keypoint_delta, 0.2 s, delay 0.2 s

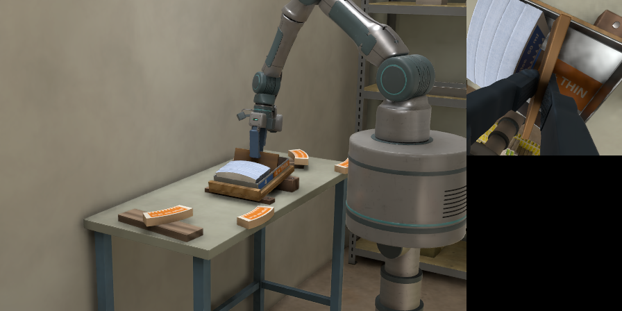R 83 593 2278, -12 97 -20, 38 23 90, 9. Camera 704, 0 25 97, 100 -1 0

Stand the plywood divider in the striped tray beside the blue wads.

R494511490501502509499498490
